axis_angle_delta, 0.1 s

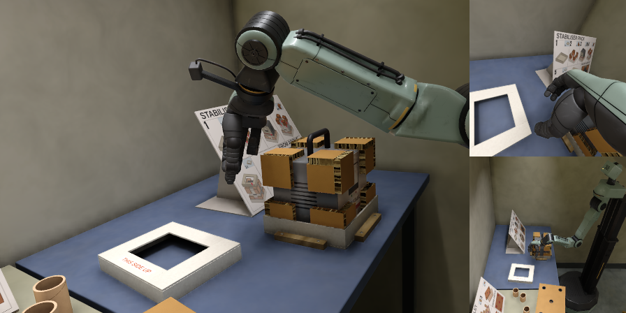R 630 103 176, 19 15 -97, 51 -86 -4, 67, tips 19 13 149, 31 99 150, 8 99 150, -13 48 80. Base. Camera 249 681 354, 53 -82 -22, -85 -52 -10

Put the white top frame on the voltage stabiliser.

position: 2.1 0.8 -1.5; rotation: 0.18 -0.16 -0.97 9.3; gripper: 6.7; thumb: 0.0 0.0 -0.1; index: 0.0 -0.1 0.0; middle: 0.0 0.1 0.0; ring: 0.0 0.0 0.1
